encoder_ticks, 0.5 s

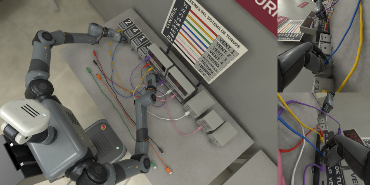R joints 34 25 -55 87 2 -26 -1, 656 41 865, 71 1 -71, 27 92 27, 0, tips 14 35 123, 25 59 124, 6 45 63, -14 43 56. L joints 50 75 -93 69 34 38 4, 662 419 865, 70 -3 -71, -26 92 -29, 0, tips 15 -36 123, 25 -59 124, 6 -45 63, -14 -43 56. Torso joints 662. Base. Camera 289 -247 1982, 18 24 -95, 80 -60 0
2430,2334,1417,3036,2072,1752,2035,0,14,35,123,25,59,124,6,45,63,-14,43,56,2622,2906,987,2837,2430,2486,2098,0,15,-36,123,25,-59,124,6,-45,63,-14,-43,56,662,0,0,2048

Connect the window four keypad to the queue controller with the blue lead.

2452,2341,1405,3012,2108,1778,2027,0,19,57,114,23,39,115,6,45,63,-13,43,56,2637,2888,974,2811,2420,2479,2121,0,19,-57,115,23,-39,115,6,-45,63,-13,-42,56,662,0,0,2048
